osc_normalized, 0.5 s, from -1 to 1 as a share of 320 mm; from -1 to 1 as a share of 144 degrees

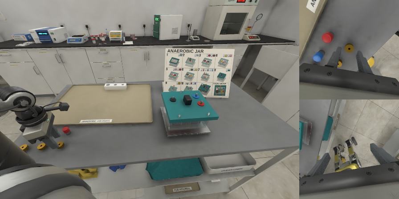R 330 -249 360, 0 0 -100, -29 -96 0, 110. L 144 491 47, 0 0 -100, -56 -83 0, 42. Base. Camera 114 43 451, 68 39 -62, 50 -86 0

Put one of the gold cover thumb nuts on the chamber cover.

[0.000, 0.000, 0.000, 0.000, 0.000, 0.000, -1.00, 0.002, -0.002, -0.084, 0.001, -0.003, 0.003, 0.24, 0.000, 0.000, 0.000]
